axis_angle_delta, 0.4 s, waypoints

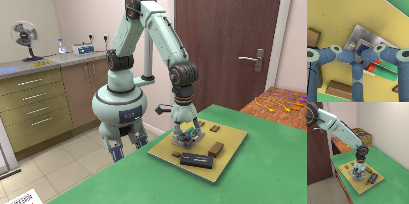R 516 -1 43, -2 2 -100, -34 94 2, 12, tips 0 -14 132, 13 6 132, -12 6 133. Camera 1038 -436 487, -79 47 -40, 53 85 -5

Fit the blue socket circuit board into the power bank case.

position: 0.1 0.0 -0.2; rotation: 0.69 -0.16 -0.71 0.7; gripper: 0.0; thumb: 0.0 0.2 -0.2; index: -0.5 -0.2 -0.3; middle: 0.5 -0.2 -0.3
